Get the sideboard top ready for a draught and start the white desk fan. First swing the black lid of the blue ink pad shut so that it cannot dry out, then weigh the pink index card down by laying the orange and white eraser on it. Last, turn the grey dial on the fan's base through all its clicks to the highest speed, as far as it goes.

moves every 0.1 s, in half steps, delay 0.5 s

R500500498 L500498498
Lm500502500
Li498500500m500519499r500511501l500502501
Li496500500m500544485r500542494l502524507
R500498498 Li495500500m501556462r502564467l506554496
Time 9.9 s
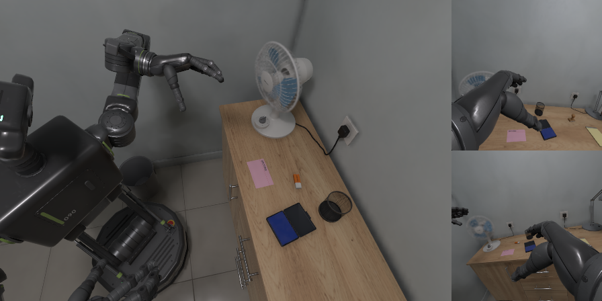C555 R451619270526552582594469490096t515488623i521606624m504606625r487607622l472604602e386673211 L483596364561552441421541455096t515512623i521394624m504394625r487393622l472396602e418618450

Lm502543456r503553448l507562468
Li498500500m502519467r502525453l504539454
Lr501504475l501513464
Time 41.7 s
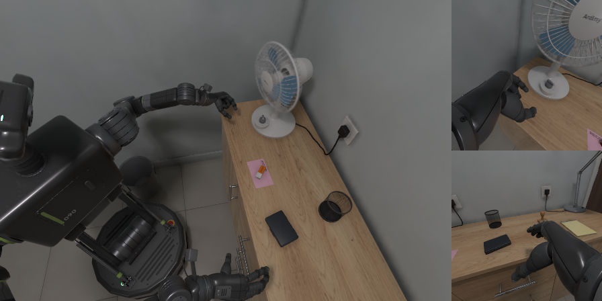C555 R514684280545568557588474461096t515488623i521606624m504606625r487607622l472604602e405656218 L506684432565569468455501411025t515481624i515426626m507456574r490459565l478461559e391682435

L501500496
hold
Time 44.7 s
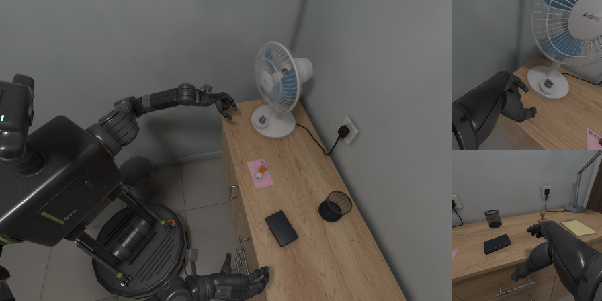C555 R514684280545568557588474461096t515488623i521606624m504606625r487607622l472604602e405656218 L506685432564569468455500411025t515481624i515426626m507456574r490460566l479461560e392683435

hold
hold
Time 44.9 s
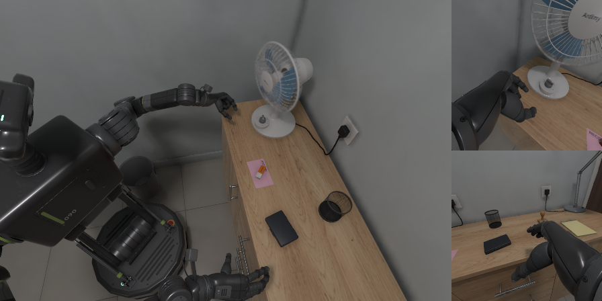C555 R514684280545568557588474461096t515488623i521606624m504606625r487607622l472604602e405656218 L506685432564569468455500411025t515481624i515426626m507456574r490460566l479461560e392683435

hold
hold
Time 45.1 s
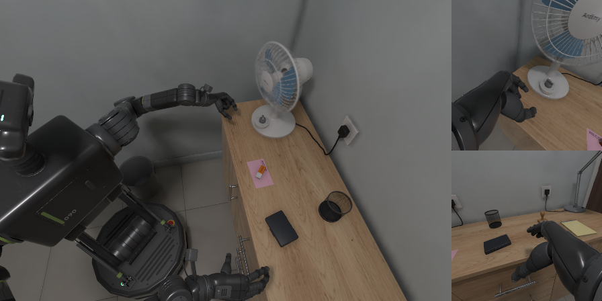C555 R514684280545568557588474461096t515488623i521606624m504606625r487607622l472604602e405656218 L506685432564569468455500411025t515481624i515426626m507456574r490460566l479461560e392683435

hold
hold
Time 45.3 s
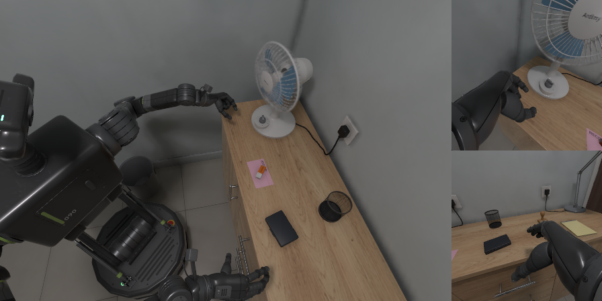C555 R514684280545568557588474461096t515488623i521606624m504606625r487607622l472604602e405656218 L506685432564569468455500411025t515481624i515426626m507456574r490460566l479461560e392683435

hold
hold
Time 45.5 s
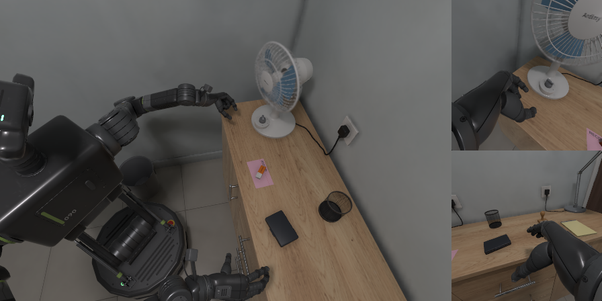C555 R514684280545568557588474461096t515488623i521606624m504606625r487607622l472604602e405656218 L506685432564569468455500411025t515481624i515426626m507456574r490460566l479461560e392683435

hold
hold
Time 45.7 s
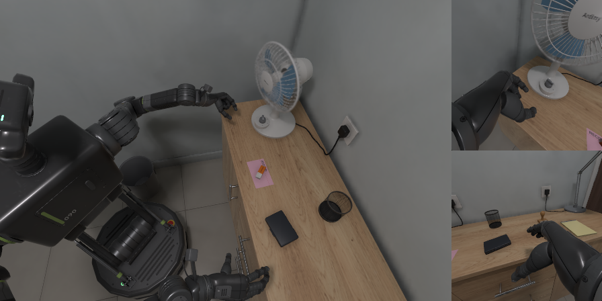C555 R514684280545568557588474461096t515488623i521606624m504606625r487607622l472604602e405656218 L506685432564569468455500411025t515481624i515426626m507456574r490460566l479461560e392683435

hold
hold
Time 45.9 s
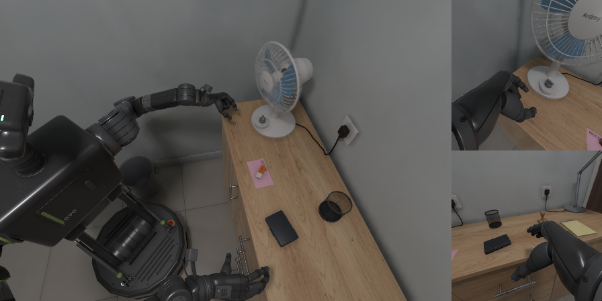C555 R514684280545568557588474461096t515488623i521606624m504606625r487607622l472604602e405656218 L506685432564569468455500411025t515481624i515426626m507456574r490460566l479461560e392683435

hold
hold
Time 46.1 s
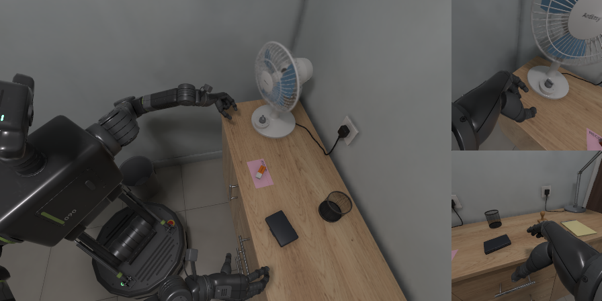C555 R514684280545568557588474461096t515488623i521606624m504606625r487607622l472604602e405656218 L506685432564569468455500411025t515481624i515426626m507456574r490460566l479461560e392683435

hold
hold
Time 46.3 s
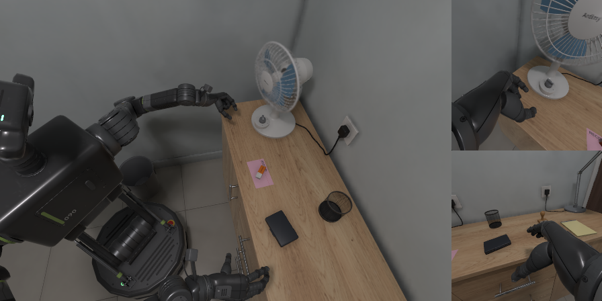C555 R514684280545568557588474461096t515488623i521606624m504606625r487607622l472604602e405656218 L506685432564569468455500411025t515481624i515426626m507456574r490460566l479461560e392683435

done
